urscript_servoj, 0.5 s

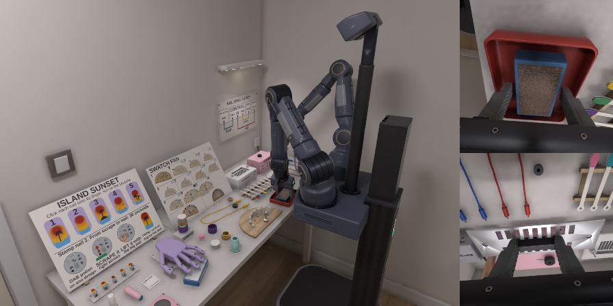R joints 1 16 -4 126 -50 21 37, 427 -251 965, 36 -1 -93, 2 100 0, 49. L joints -38 55 -18 135 -54 -18 -5, 281 7 829, 3 -36 -93, 100 9 0, 66. Torso joints 557. Base. Camera -295 1213 1595, 56 -74 -37, -80 -59 -3
servoj([0.0193, 0.2828, -0.0636, 2.1975, -0.8740, 0.3745, 0.6520]) # right
rq_move(142) # right
servoj([-0.6634, 0.9609, -0.3070, 2.3551, -0.9393, -0.3199, -0.0793]) # left
rq_move(103) # left
set_torso([0.557])
set_base([0.000, 0.000, 0.0000])

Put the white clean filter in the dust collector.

servoj([0.0181, 0.2827, -0.0639, 2.1975, -0.8748, 0.3751, 0.6536]) # right
rq_move(165) # right
servoj([-0.4615, 0.7432, -0.0458, 2.3853, -1.1022, -0.0476, 0.0551]) # left
set_base([0.000, 0.000, 0.0003])
